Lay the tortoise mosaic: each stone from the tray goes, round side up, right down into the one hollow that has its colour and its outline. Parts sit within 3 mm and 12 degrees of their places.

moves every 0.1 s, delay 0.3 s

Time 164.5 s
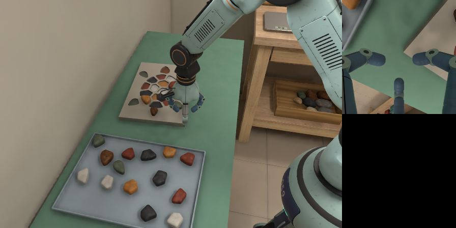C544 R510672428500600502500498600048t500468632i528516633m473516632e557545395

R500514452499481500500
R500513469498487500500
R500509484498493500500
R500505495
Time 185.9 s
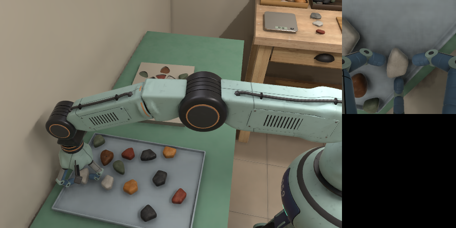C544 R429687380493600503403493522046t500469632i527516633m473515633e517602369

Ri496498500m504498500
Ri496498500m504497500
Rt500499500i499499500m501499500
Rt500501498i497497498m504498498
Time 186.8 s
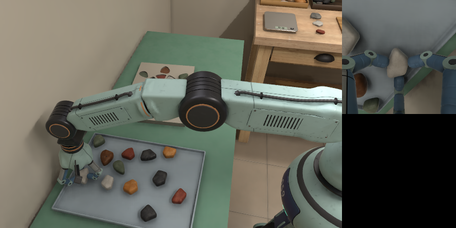C544 R429687380493600503403492522033t500475632i521512633m479512633e517602369

R500486500
R501484500
R502484502
R503487504
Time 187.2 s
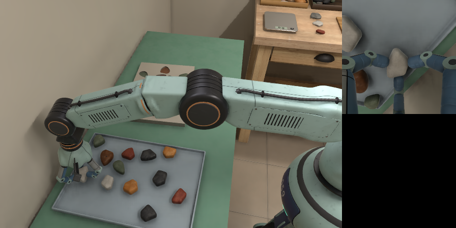C544 R429684380493600503403492522033t500475632i520512632m479512633e517601369

R502492504
hold
hold
hold
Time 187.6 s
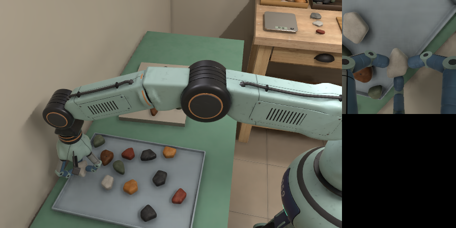C544 R429678381493600503403492522033t500475632i520512632m479512633e518596370

R502492503500499500500
R505486509500498500500
R512486522499496500500i494495496
R520493535499494500500
R527496548500492500500
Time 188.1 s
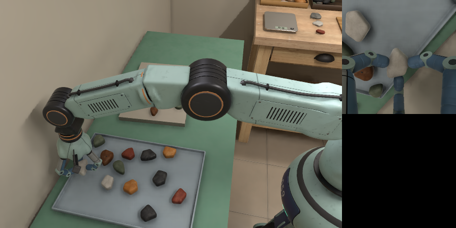C544 R430677381493600503403492521033t500475632i520512632m479512633e519594370

R532498555500491499500
R533499557500490499500
R532500557500490499500
R533500558500490499500
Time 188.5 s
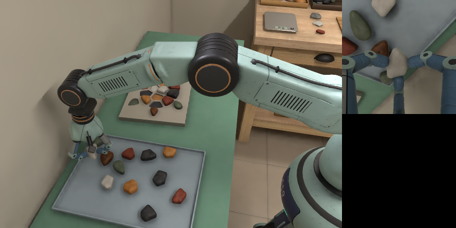C544 R438673396492600501401492513033t500474632i520512632m479512632e523582378

R533500558501490500500
R533499558501490500500
R532499557500491499500
R532500557500491499500
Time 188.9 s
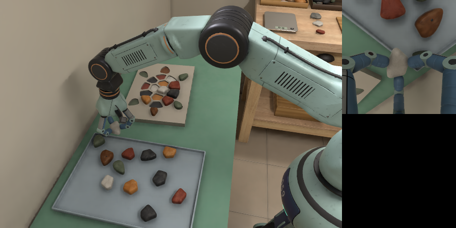C544 R451673417493600500400493500033t500474632i521512632m479512632e530574390

R532500557500490500500
R533500558500490500500
R532500557501490500500
R533500558501490500500
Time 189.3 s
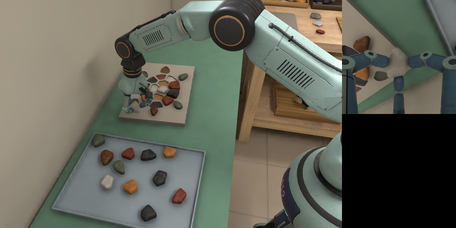C544 R467673445493600499402493483033t500474632i521512632m479512632e538573403

R532500557500491500500
R528500551500492500500
R523501542501493500500
R515502526501495500500
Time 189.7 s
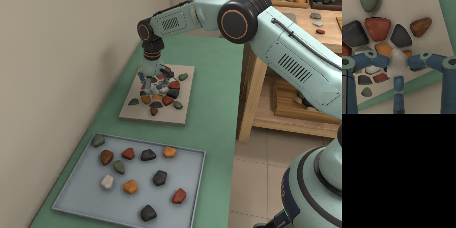C544 R482673470493600499405493468033t500474632i521512632m479512632e545577416

R508503513
hold
R500501501
hold
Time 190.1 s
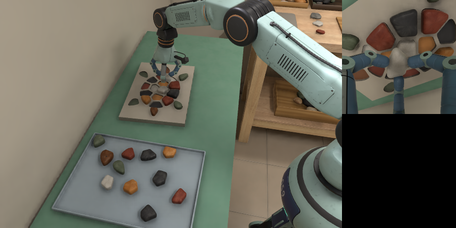C544 R492674488493600498409493458033t500474632i521512632m479512632e551585426

hold
B500498500
B499491500
B498483500
Ri495494496m507496496 B497476500
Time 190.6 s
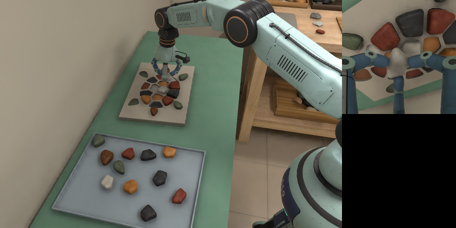C544 R493674489493600498409493458033t500474632i521512632m479512632e551586426

B497474500
B498475500
B499481500
B499490500
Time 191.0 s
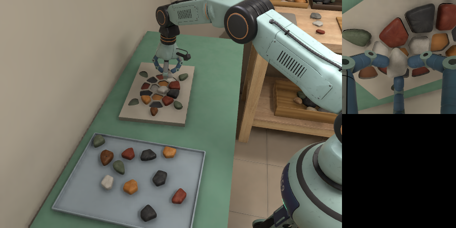C544 R494674495493600498409493458033t500474632i521512632m479512632e552586433

hold
hold
hold
hold
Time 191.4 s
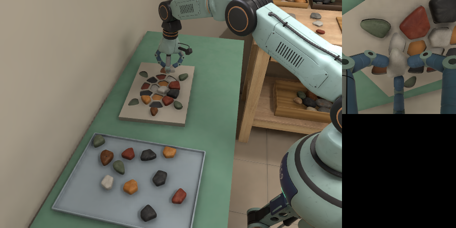C544 R496674504493600498409493458033t500474633i521511632m479512632e554586441

hold
hold
hold
R503508498
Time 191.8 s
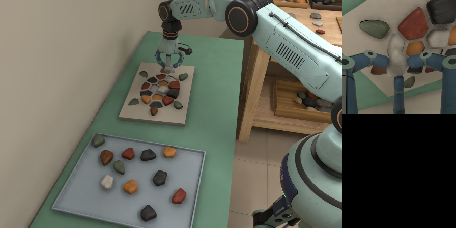C544 R496674503493600498409493458033t500474633i521511632m479512632e554586440

R505516496
R504519497
R502517499i494496496m506495496
R500514500
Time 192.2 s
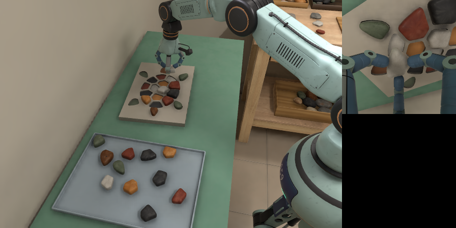C544 R496675503493600498409493458033t500474633i521511632m479512632e554586440

R500510500
R500507499
R500504500
R500502500
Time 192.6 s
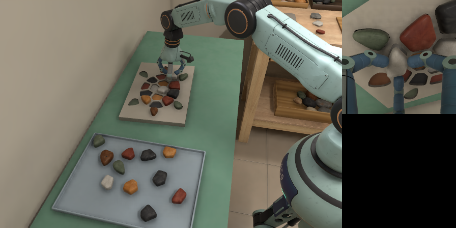C544 R498683502493600498409493458033t500474633i521511632m479511632e554588441

hold
hold
hold
Rt500504498i496496497m505497497
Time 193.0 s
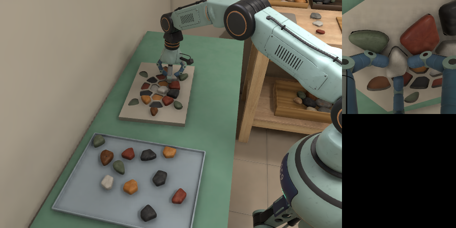C544 R498685502493600498409493458033t500474633i521511632m479511632e554589441

R500501500t500501499i499499499m502499499
Rt500499500i501501500m499501500
R500499500t500497500i502501500m498501500
R500497500
R500494500i502501500m498501500
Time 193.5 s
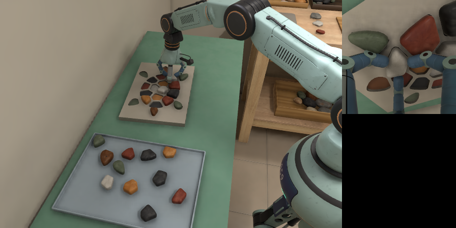C544 R498685502493600498409493458033t500474633i521511632m479511632e554589441

R499487498t500501500i502501500m498501500
R498482495500499500500t500501500i501501500m499501500
R494481483500496500500
R489484469500492500500m500501500
